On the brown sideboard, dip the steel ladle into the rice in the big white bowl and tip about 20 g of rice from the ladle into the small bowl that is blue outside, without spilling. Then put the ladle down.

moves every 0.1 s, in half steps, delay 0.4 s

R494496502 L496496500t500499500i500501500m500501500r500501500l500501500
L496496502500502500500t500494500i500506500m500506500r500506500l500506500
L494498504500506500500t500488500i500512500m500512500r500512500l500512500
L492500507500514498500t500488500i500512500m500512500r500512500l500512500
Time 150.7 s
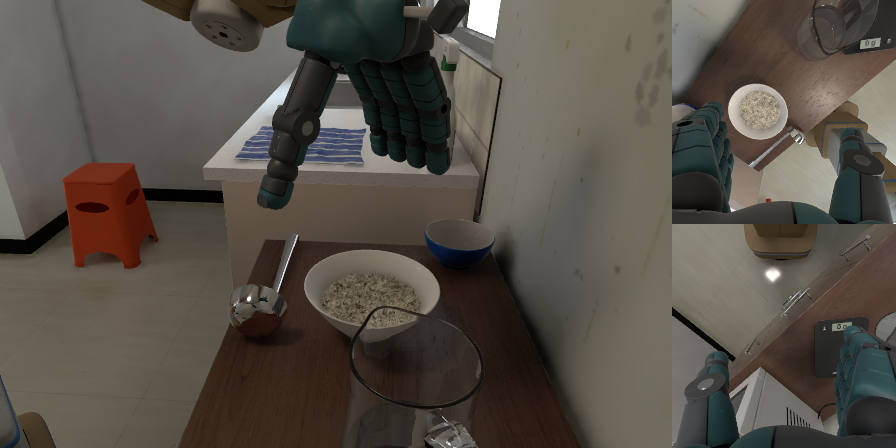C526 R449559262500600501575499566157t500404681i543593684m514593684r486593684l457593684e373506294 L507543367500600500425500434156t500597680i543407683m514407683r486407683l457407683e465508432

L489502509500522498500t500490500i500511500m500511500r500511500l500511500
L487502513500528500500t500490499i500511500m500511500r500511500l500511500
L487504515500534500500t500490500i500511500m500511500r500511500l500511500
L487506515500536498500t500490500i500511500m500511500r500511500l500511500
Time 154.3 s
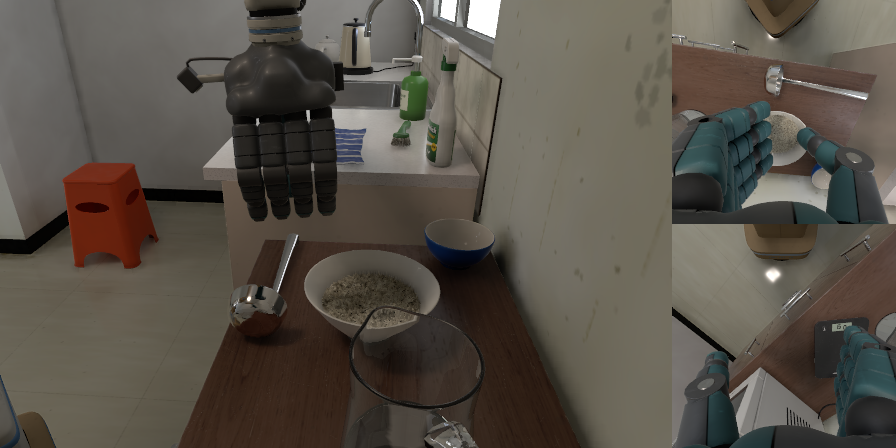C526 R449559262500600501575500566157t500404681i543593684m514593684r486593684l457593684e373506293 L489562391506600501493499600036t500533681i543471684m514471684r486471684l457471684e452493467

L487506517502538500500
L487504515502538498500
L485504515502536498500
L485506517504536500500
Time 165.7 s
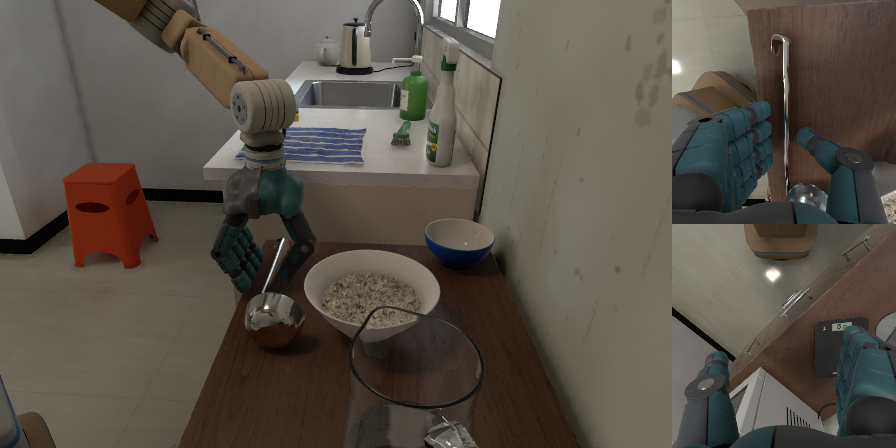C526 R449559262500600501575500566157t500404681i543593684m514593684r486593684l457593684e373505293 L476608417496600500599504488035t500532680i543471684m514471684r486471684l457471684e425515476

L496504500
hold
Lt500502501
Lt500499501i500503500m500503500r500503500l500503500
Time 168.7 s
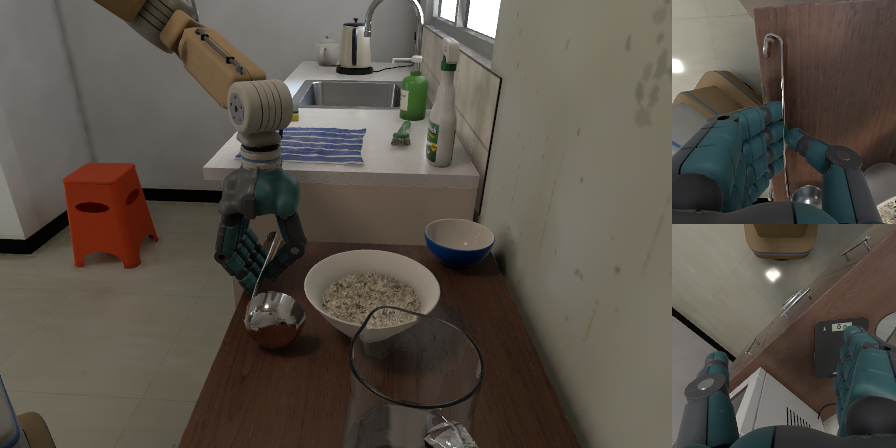C526 R449559262500600501575500566157t500404681i543593684m514593684r486593684l457593684e373505293 L474606417495600500599505489000t500516679i543492682m514492682r486492682l457492682e425514477

L499448460486482529500
L503452466488480529500
L506456471488480527500
L510458477488478527500
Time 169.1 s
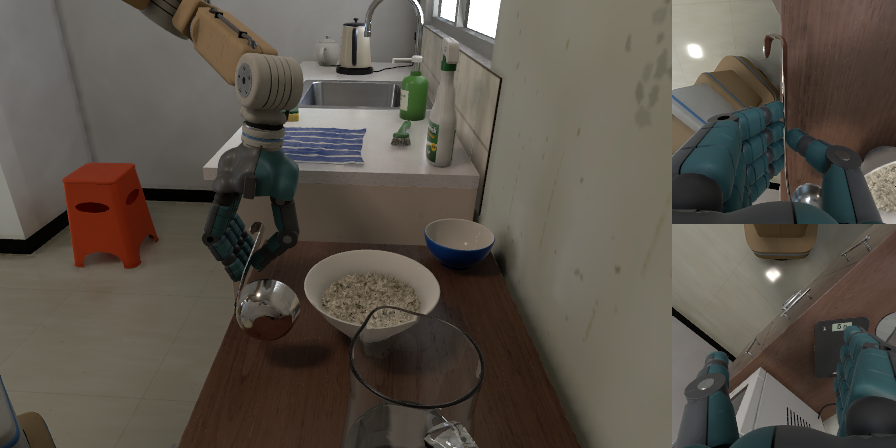C526 R449559262500600501575500566157t500404681i543593684m514593684r486593684l457593684e373505293 L470596409481598494598519496000t500516679i543492682m514492682r486492682l457492682e433508476

L513462481490478527500
L515466485490478527500
L517470487490476525500
L517472489492476525500
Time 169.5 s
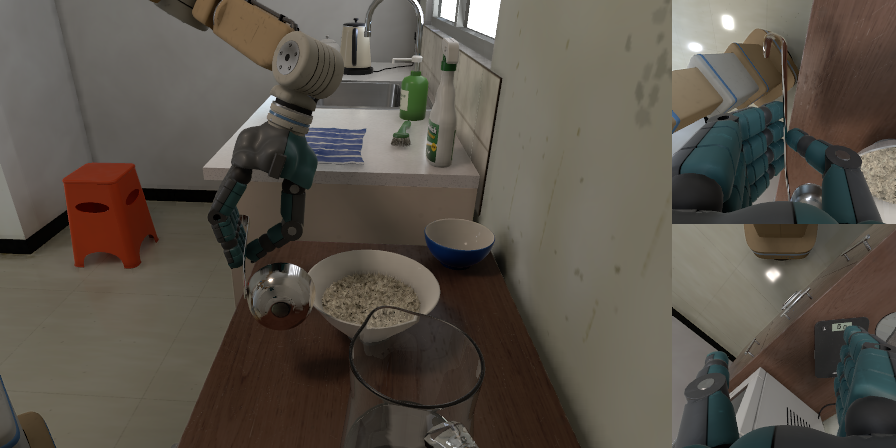C526 R449559262500600501575500566157t500404681i543593684m514593684r486593684l457593684e373506293 L471586401462591481592540507000t500516679i543492682m514492682r486492682l457492682e440505472

L517474491492478525500
L517478493492476525500
L517478493492476525500
L518480495492476525500
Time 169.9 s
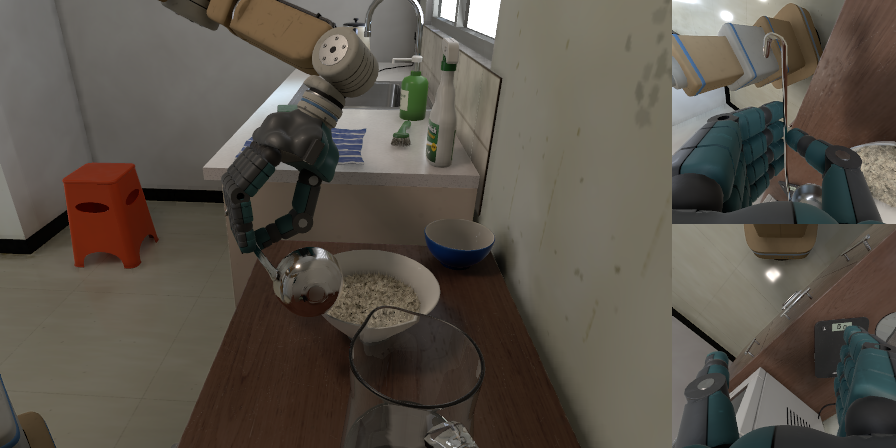C526 R449559262500600501575500566157t500404681i543593684m514593684r486593684l457593684e373506293 L475579397449580467579558519000t500516679i543492682m514492682r486492682l457492682e444505469

L520480494492476525500
L520480494492476527500
L520480496492476527500
L522480496492474525500
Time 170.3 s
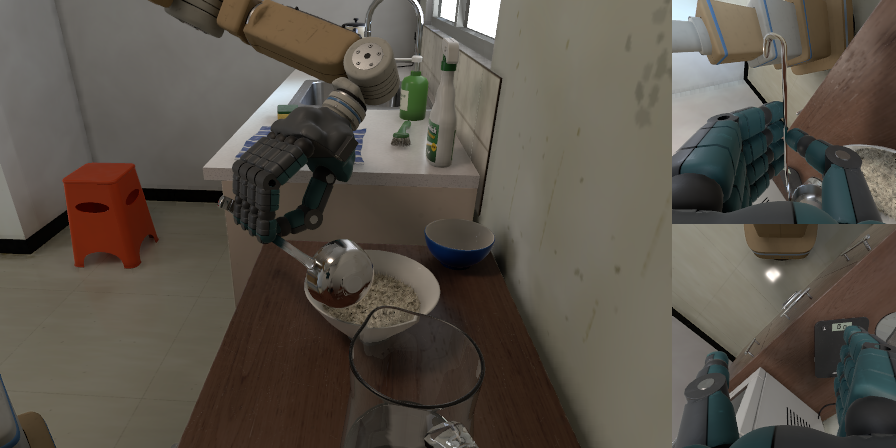C526 R449559262500600501575500566157t500404681i543593684m514593684r486593684l457593684e373506293 L479574395442566453562574528000t500516679i543492682m514492682r486492682l457492682e447508465

L522480496492474525500
L522480496492476525500
L524482496492476525500
L524484496492476523500
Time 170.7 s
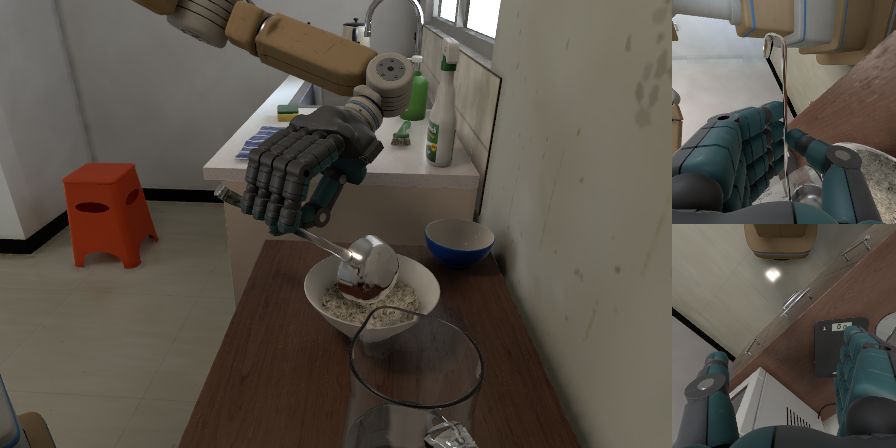C526 R449559262500600501575500566157t500404681i543593684m514593684r486593684l457593684e373506293 L485570393439551439539586532000t500516679i543492682m514492682r486492682l457492682e449511460

L524484498492476523500
L520486498492480521500
L516488499493482517500
L510490499495488512500
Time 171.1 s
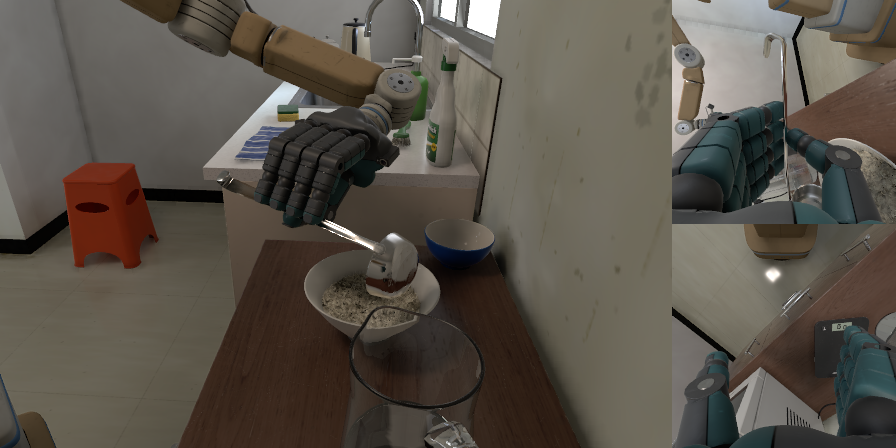C526 R449559262500600501575500566157t500404681i543593684m514593684r486593684l457593684e373506293 L491567392444535425515594532000t500516679i543492682m514492682r486492682l457492682e450514455

L504490500496492506500
hold
hold
hold
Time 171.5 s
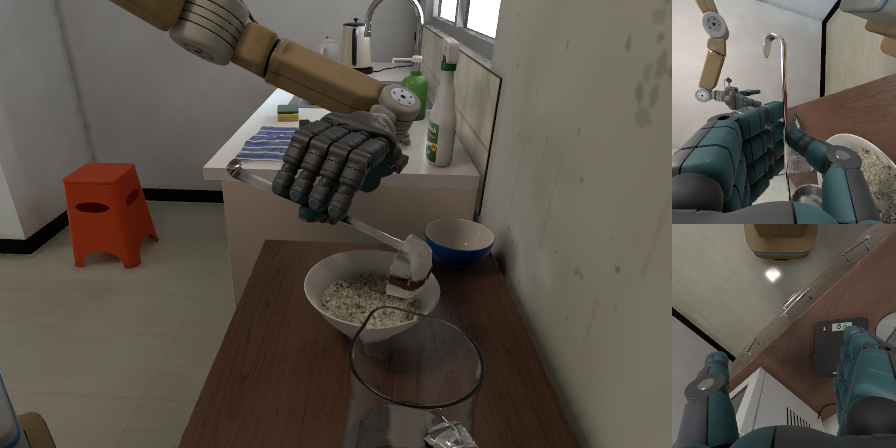C526 R449559262500600501575500566157t500404681i543593684m514593684r486593684l457593684e373506293 L497565392452521415495596527000t500516679i543492682m514492682r486492682l457492682e452516450

hold
hold
L492492499
L492490499
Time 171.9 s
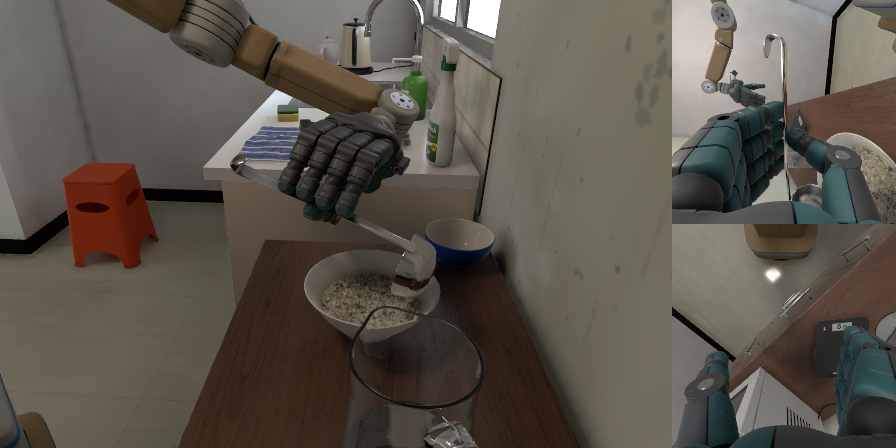C526 R449559262500600501575500566157t500404681i543593684m514593684r486593684l457593684e373506293 L498564392454518413490596525000t500516679i543492682m514492682r486492682l457492682e452517449

hold
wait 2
L498496498498496502500
L502498496496490506500
L504508494495486508500
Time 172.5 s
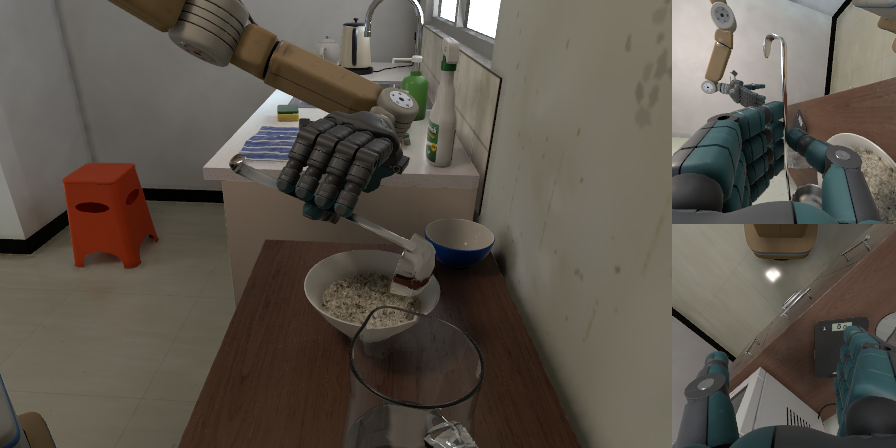C526 R449559262500600501575500566157t500404681i543593684m514593684r486593684l457593684e373506293 L498564392454519413490596526000t500516679i543492682m514492682r486492682l457492682e452516450

L502518494495484508500
L497524492496484506500
L490528495498486504500
L486522497500490502500
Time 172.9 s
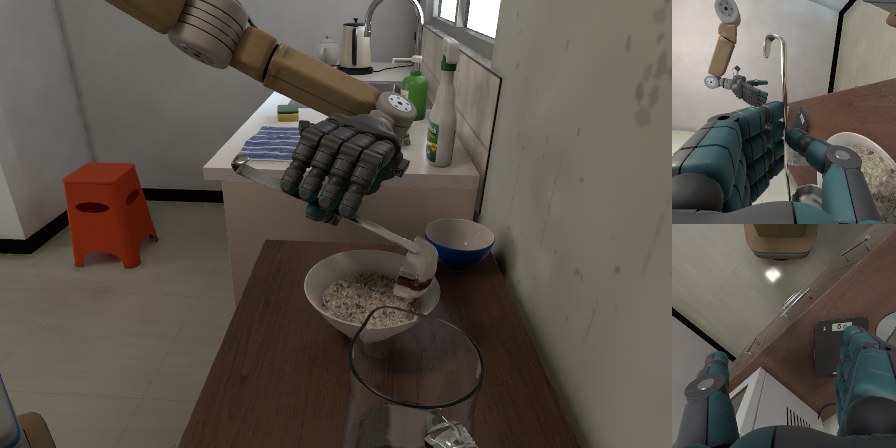C526 R449559262500600501575500566157t500404681i543593684m514593684r486593684l457593684e373506293 L499564391457516411487596524000t500516679i543492682m514492682r486492682l457492682e452517449

L482514499502494502500
L478510502502496502500
L474508506502496502500
L471504508
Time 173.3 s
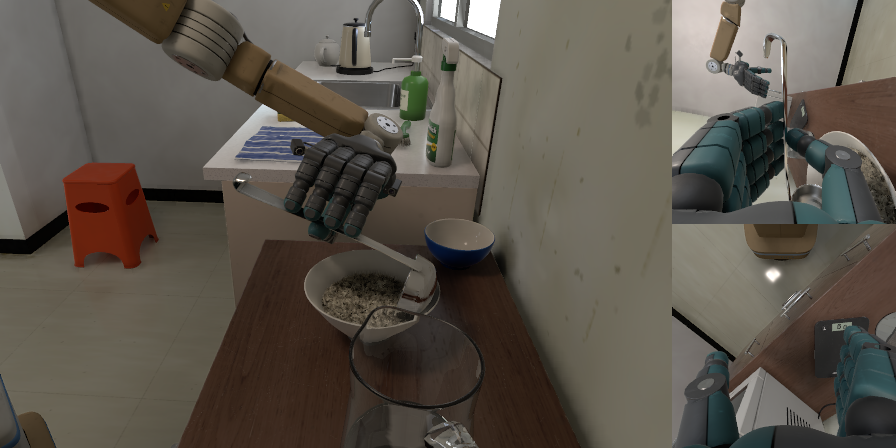C526 R449559262500600501575500566157t500404681i543593684m514593684r486593684l457593684e373506293 L500570390466511407479596519000t500516679i543492682m514492682r486492682l457492682e450521447

L469504510500498498500
L467504513500500498500
L465502513500500500500
L467498511500500500500
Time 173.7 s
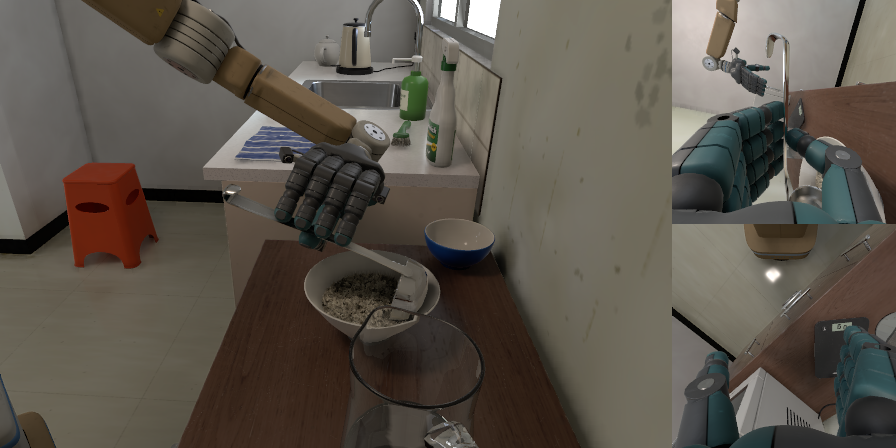C526 R449559262500600501575500566157t500404681i543593684m514593684r486593684l457593684e373506293 L496574390469511406478596519000t500516679i543492682m514492682r486492682l457492682e445523451

L469498510
L471494510
L473492508500500504500
L476486506503500510500
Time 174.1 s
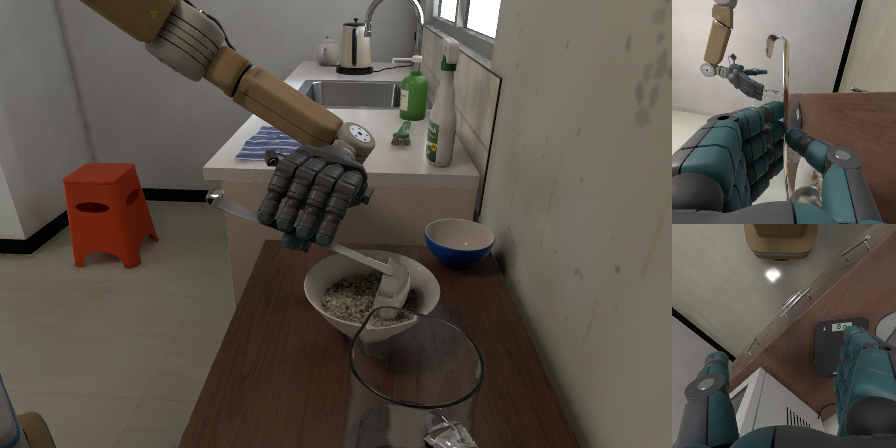C526 R449559262500600501575500566157t500404681i543593684m514593684r486593684l457593684e373506293 L490576393470512405480596518000t500516679i543492682m514492682r486492682l457492682e440523457

L482480503503500514500
L492474499506498520500
L500468496508498525500
L508462493508498529500
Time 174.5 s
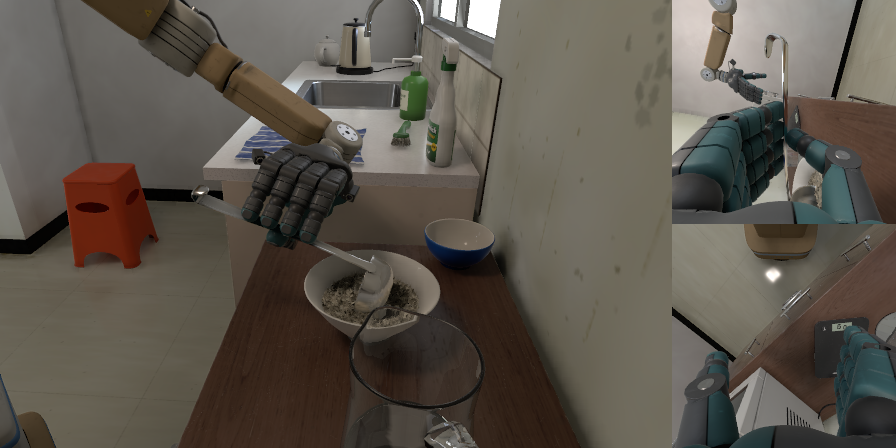C526 R449559262500600501575500566157t500404681i543593684m514593684r486593684l457593684e373505293 L485576394469511405479596518000t500516679i543492682m514492682r486492682l457492682e435522463

L515458491508496531500
L521454486508494531500
L525450486508494529500
L531444486508494529500
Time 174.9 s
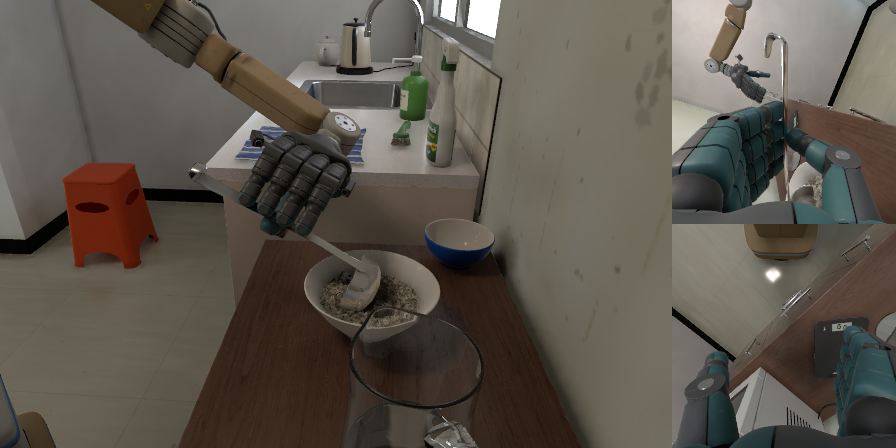C526 R449559262500600501575500566157t500404681i543593684m514593684r486593684l457593684e373505293 L484570394469511406464590523000t500516679i543492682m514492682r486492682l457492682e434519467

L537438487508494527500
L545440491508492523500
L554450500509488519500
L561466513509484513500
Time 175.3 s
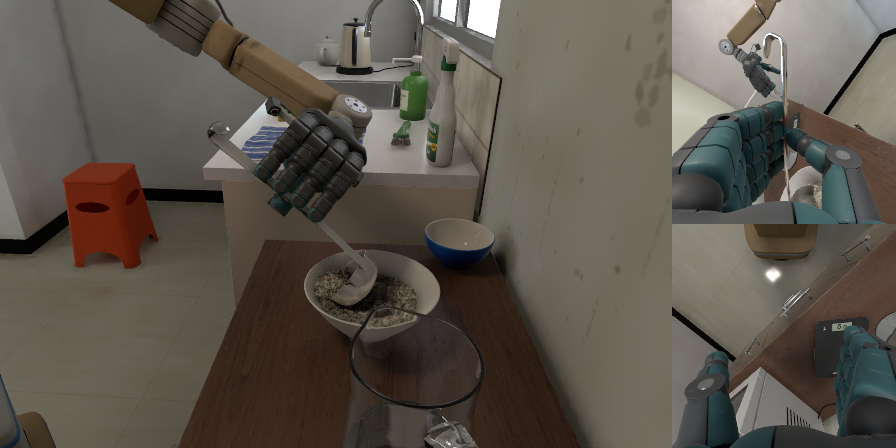C526 R449559262500600501575500566157t500404681i543593684m514593684r486593684l457593684e373505293 L490561391470511405442577527000t500516679i543492682m514492682r486492682l457492682e437515468

L564480525509482509500
L567488531511480507500
L565492533510478505500
L561494535510476501500
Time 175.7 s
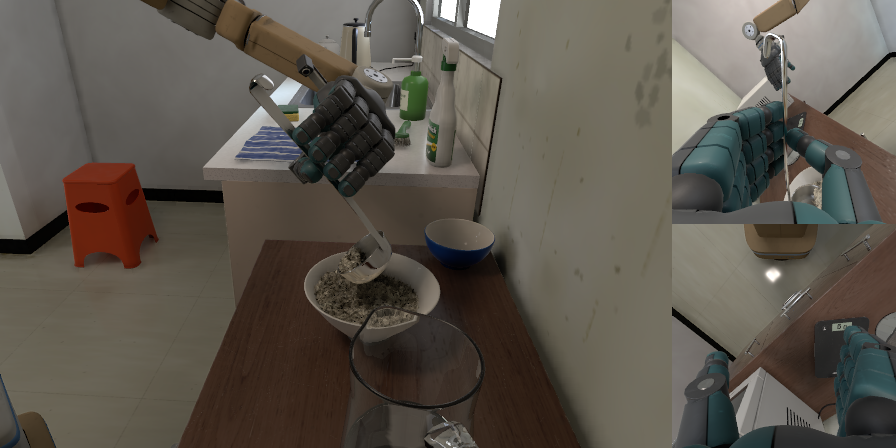C526 R449559262500600501575500566157t500404681i543593684m514593684r486593684l457593684e373506293 L502551390474513404428564528000t500516679i543492682m514492682r486492682l457492682e442508468

L557496540510476499500
L555496542510478499500
L555496542510478497500
L553498542510476495500
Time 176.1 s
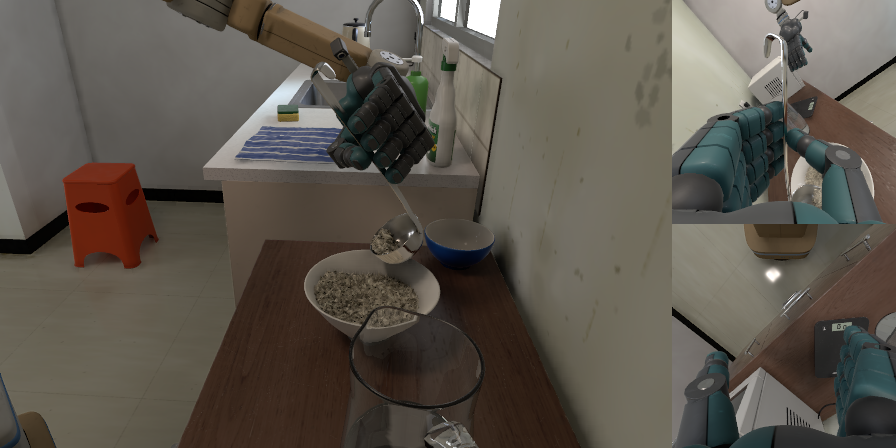C526 R449559262500600501575500566157t500404681i543593684m514593684r486593684l457593684e373506293 L517549397488519403421557521000t500516679i543492682m514492682r486492682l457492682e447505466

L549498542510476493500
L548498545510478493500
L546500545509478491500
L543502541509480487500
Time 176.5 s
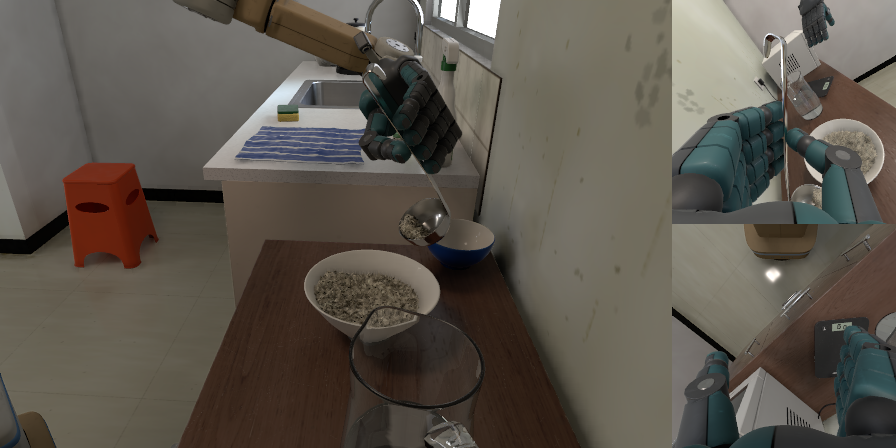C526 R449559262500600501575500566157t500404681i543593684m514593684r486593684l457593684e373506293 L531550406504526403418557512000t500516679i543492682m514492682r486492682l457492682e449502465

L537504539511482485500
L533508536513484481500
L529508532512486479500
L520506525511490483500
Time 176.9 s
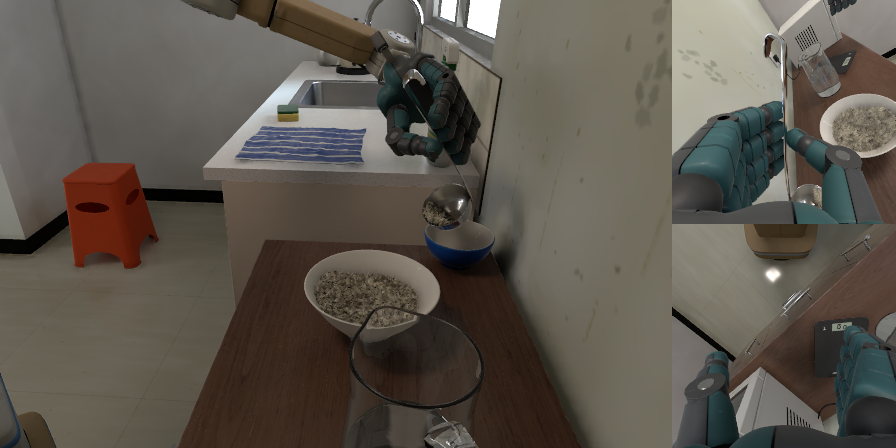C526 R449559262500600501575500566157t500404681i543593684m514593684r486593684l457593684e373506293 L543551416521531407420561502000t500516679i543492682m514492682r486492682l457492682e451501464

L511502515507492489500
L500498506504496494500
hold
hold
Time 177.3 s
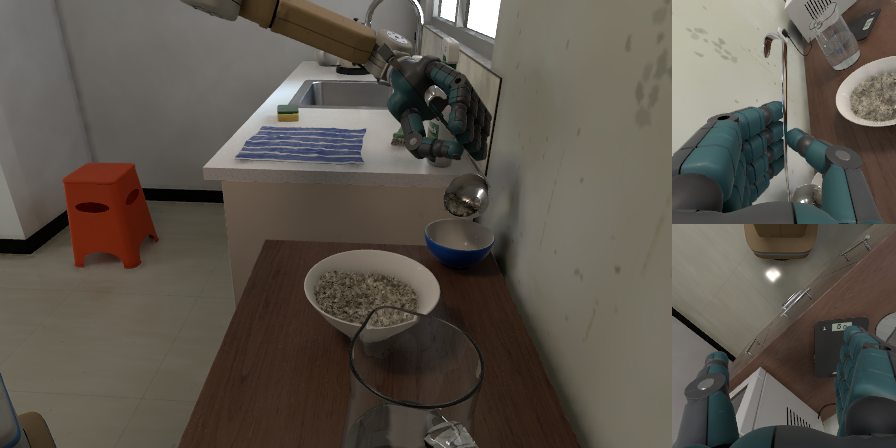C526 R449559262500600501575500566157t500404681i543593684m514593684r486593684l457593684e373506293 L552554424535534413429570499000t500516679i543492682m514492682r486492682l457492682e452501463

L492492499502498500500
hold
hold
hold
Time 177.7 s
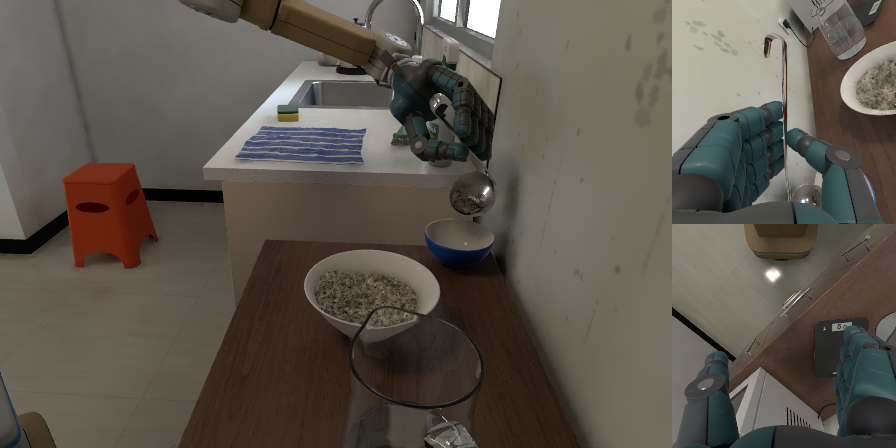C526 R449559262500600501575500566157t500404681i543593684m514593684r486593684l457593684e373506293 L554555425538535414431573499000t500516679i543492682m514492682r486492682l457492682e452502462

hold
hold
hold
L490492499
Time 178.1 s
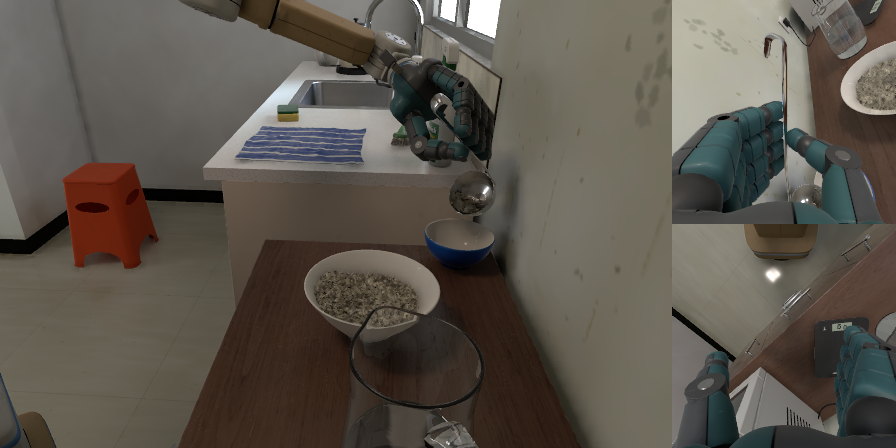C526 R449559262500600501575500566157t500404681i543593684m514593684r486593684l457593684e373506293 L554555426539535415431573499000t500516679i543492682m514492682r486492682l457492682e452501463

hold
hold
L488496495502504494500
L481502491503506488500
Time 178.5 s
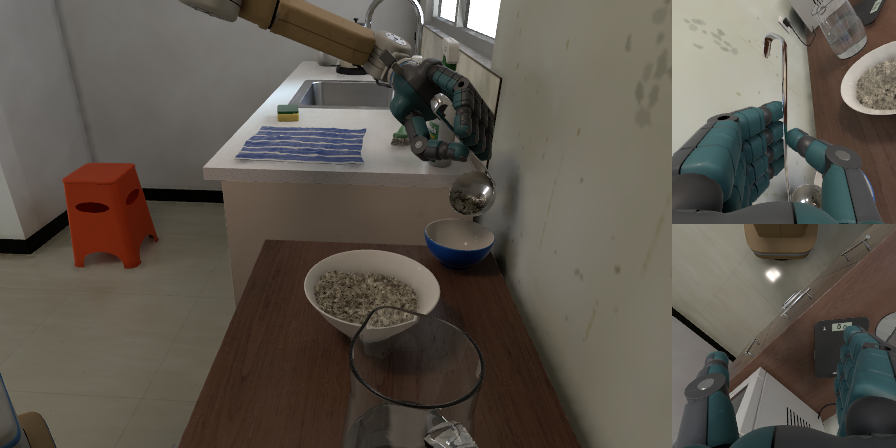C526 R449559262500600501575500566157t500404681i543593684m514593684r486593684l457593684e373506293 L554555425539535415431573499000t500516679i543492682m514492682r486492682l457492682e452501463

L471512488507510481500
L463518487508514475500
L461526487508518469500
L459532489510518469500
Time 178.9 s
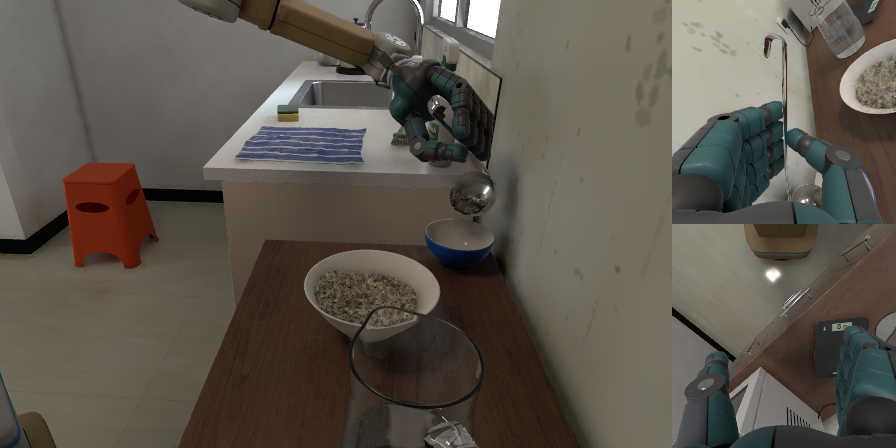C526 R449559262500600501575500566157t500404681i543593684m514593684r486593684l457593684e373506293 L554556425538535414433574501000t500516679i543492682m514492682r486492682l457492682e452501463

L457534489512518469500
L453536494512516467500
L454536498512516469500
L458534499512514471500
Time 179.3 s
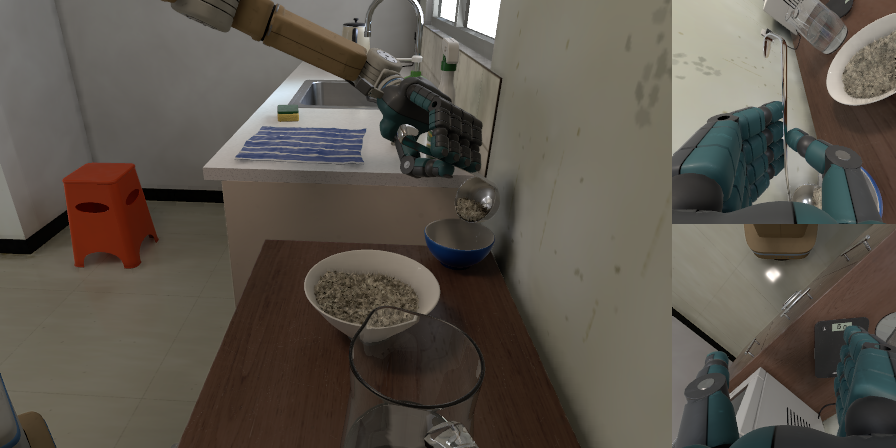C526 R449559262500600501575500566157t500404681i543593684m514593684r486593684l457593684e373506293 L547562423535532412449585511000t500516679i543492682m514492682r486492682l457492682e449505463

L468524498508510477500
L476514500505508486500
L488502499504504494500
hold
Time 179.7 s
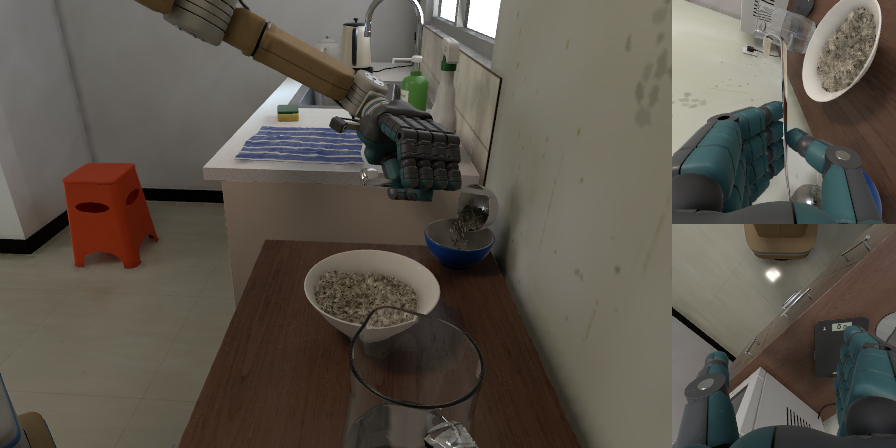C526 R449559262500600501575500566157t500404681i543593684m514593684r486593684l457593684e373506293 L539571422532532411472593524000t500516679i543492682m514492682r486492682l457492682e446510464

hold
hold
L492492501
Li500507497m500505498r500507497l500508497
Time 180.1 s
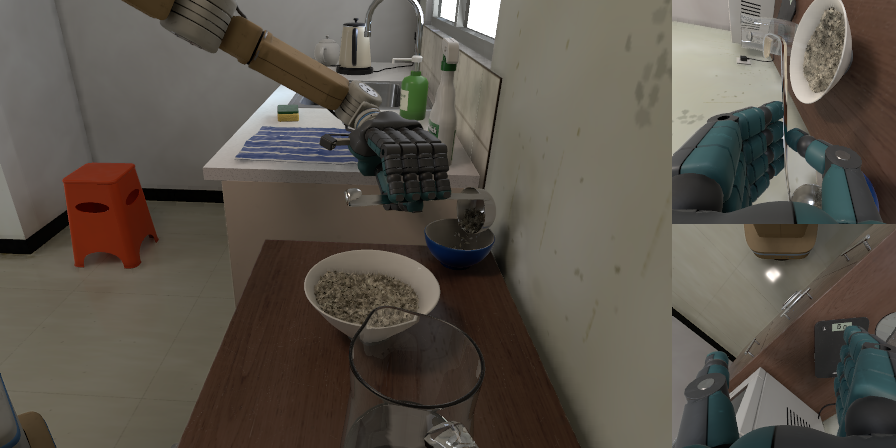C526 R449559262500600501575500566157t500404681i543593684m514593684r486593684l457593684e373506293 L536575422531532410482594528000t500516679i543492682m514492682r486492682l457492682e445513462

hold
hold
hold
hold
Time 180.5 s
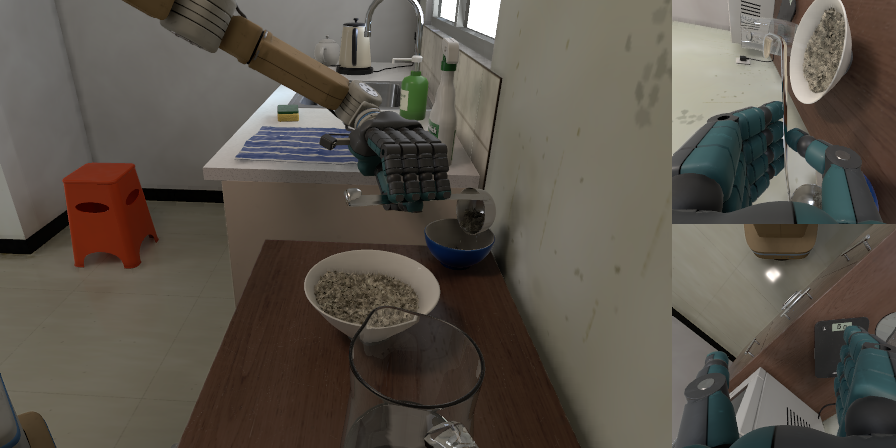C526 R449559262500600501575500566157t500404681i543593684m514593684r486593684l457593684e373506293 L536575422531532410481594528000t500516679i543492682m514492682r486492682l457492682e445513463

hold
L488498499502502494500
L482504499503504488500
L478512498507506483500
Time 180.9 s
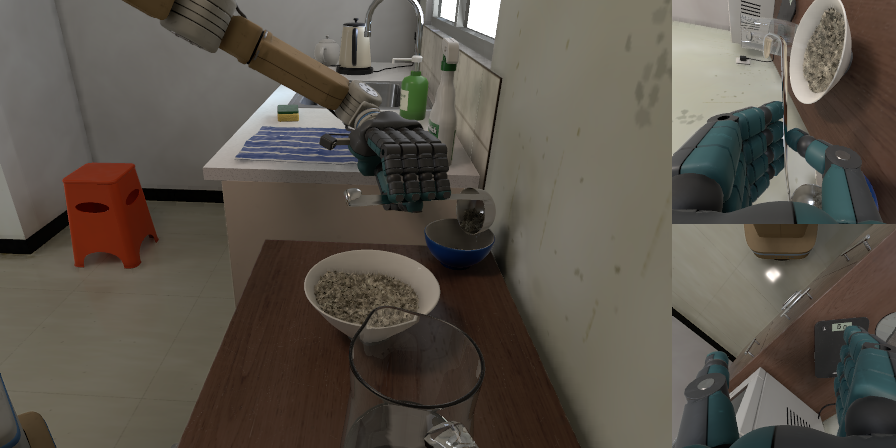C526 R449559262500600501575500566157t500404681i543593684m514593684r486593684l457593684e373506293 L536575422531532410481594528000t500516679i543492682m514492682r486492682l457492682e445513463

L476514498507506481500
L478512500507506481500
L484508501505504486500
hold
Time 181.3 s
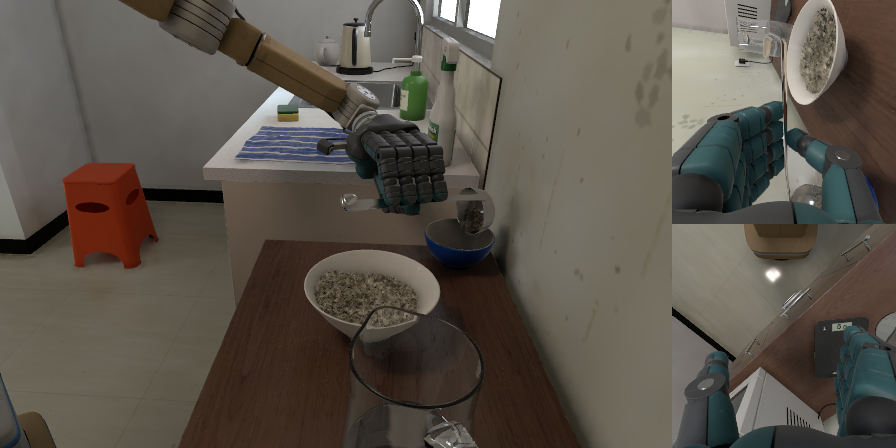C526 R449559262500600501575500566157t500404681i543593684m514593684r486593684l457593684e373506293 L535577422531532410487595529000t500516679i543492682m514492682r486492682l457492682e444513463

L494494498502500498500
hold
hold
hold
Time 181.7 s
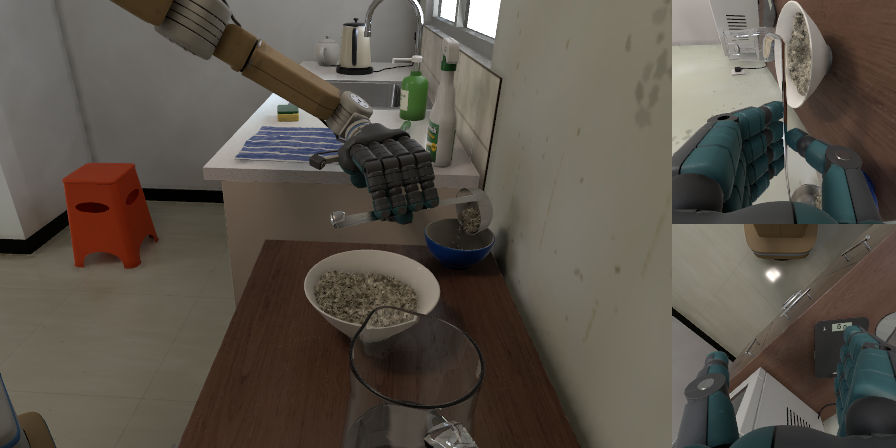C526 R449559262500600501575500566157t500404681i543593684m514593684r486593684l457593684e373506293 L532581422531532410498594533000t500516679i543492682m514492682r486492682l457492682e442515463

hold
hold
hold
hold
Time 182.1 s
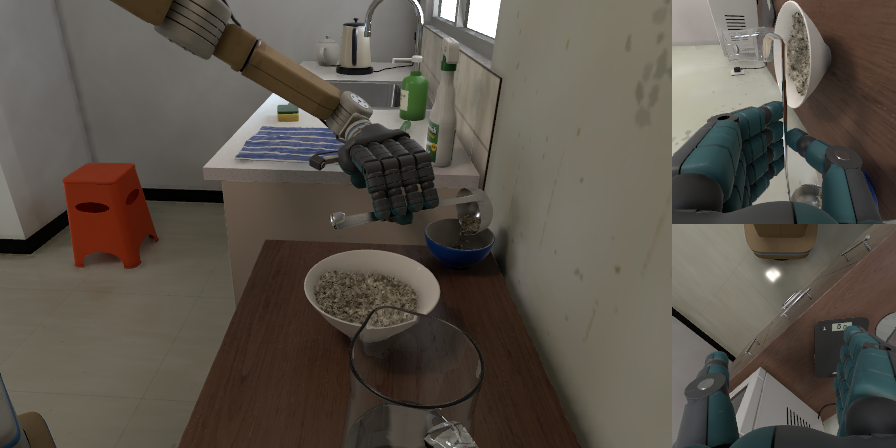C526 R449559262500600501575500566157t500404681i543593684m514593684r486593684l457593684e373506293 L532581422531532411498594534000t500516679i543492682m514492682r486492682l457492682e442515463

hold
hold
hold
hold
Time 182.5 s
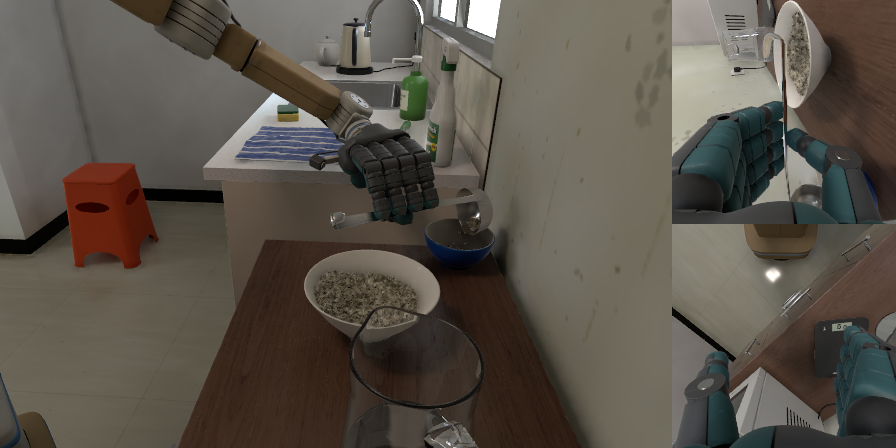C526 R449559262500600501575500566157t500404681i543593684m514593684r486593684l457593684e373506293 L532581422531532411498594534000t500516679i543492682m514492682r486492682l457492682e442515463

hold
hold
hold
hold
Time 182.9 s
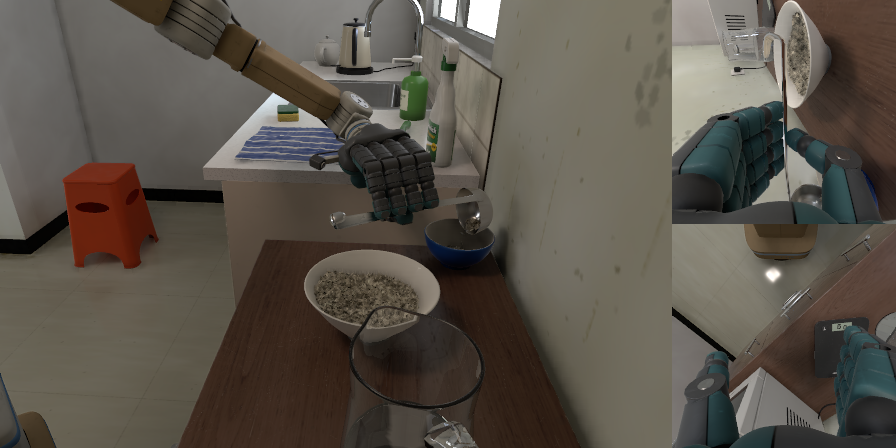C526 R449559262500600501575500566157t500404681i543593684m514593684r486593684l457593684e373506293 L532581422531532411498594534000t500516679i543492682m514492682r486492682l457492682e442515463

hold
hold
hold
hold
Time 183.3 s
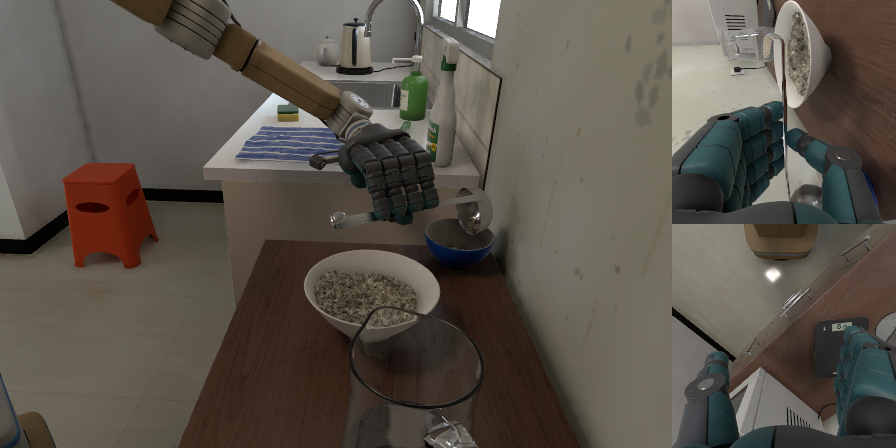C526 R449559262500600501575500566157t500404681i543593684m514593684r486593684l457593684e373506293 L532581422531532411498594534000t500516679i543492682m514492682r486492682l457492682e442515463

hold
hold
hold
hold
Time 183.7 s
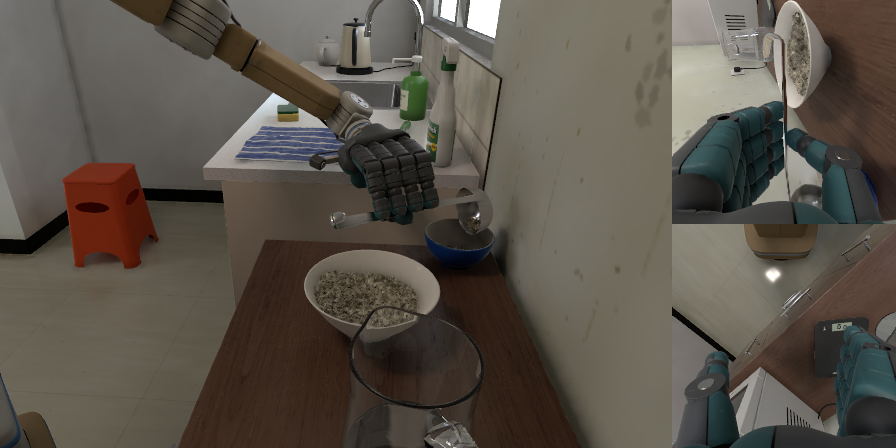C526 R449559262500600501575500566157t500404681i543593684m514593684r486593684l457593684e373506293 L532581422531532411498594534000t500516679i543492682m514492682r486492682l457492682e442515463

Lt500483493l500508496
hold
hold
hold
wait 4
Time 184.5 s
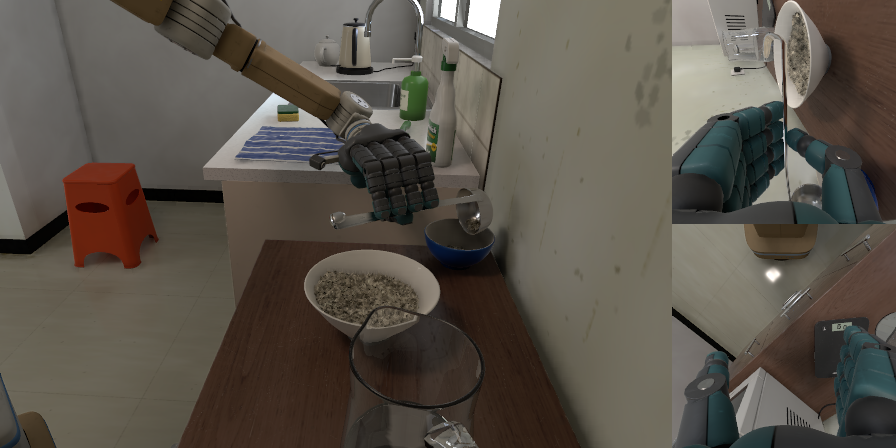C526 R449559262500600501575500566157t500404681i543593684m514593684r486593684l457593684e373506293 L532581422531532411498594534000t500516679i543492682m514492682r486492682l457492682e442515463

hold
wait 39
L492498499502502494500
L488502499503502490500
L484510499507504483500
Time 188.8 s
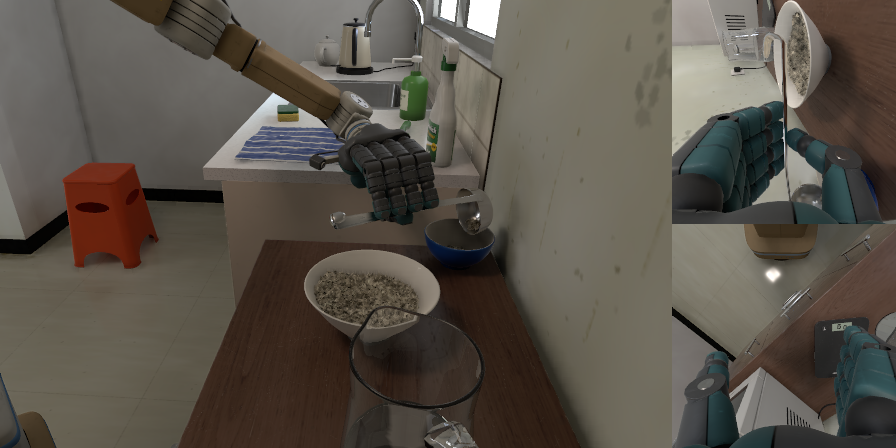C526 R449559262500600501575500566157t500404681i543593684m514593684r486593684l457593684e373506293 L532581422531532411498594534000t500516679i543492682m514492682r486492682l457492682e442515463

L480518502510506477500
L478522502512506473500
L478524502512506471500
L478524504512508471500
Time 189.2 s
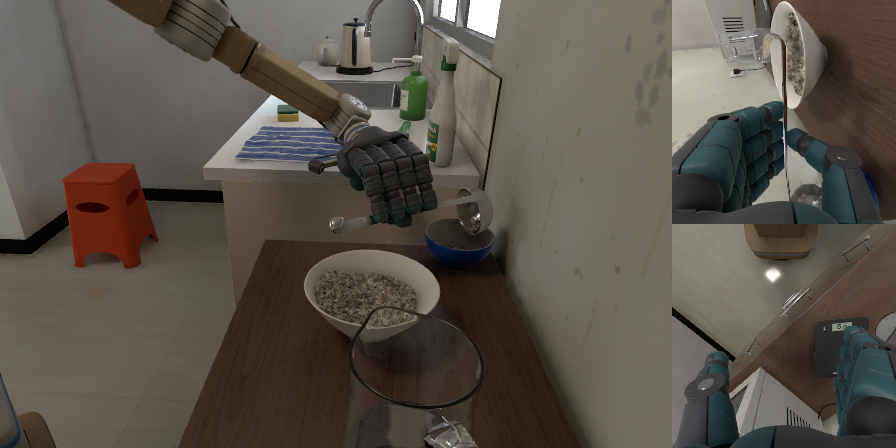C526 R449559262500600501575500566157t500404681i543593684m514593684r486593684l457593684e373506293 L531582422531532411503594535000t500516679i543492682m514492682r486492682l457492682e442516463

L480520504512508475500
L484512499509504481500
L488506499505502488500
hold
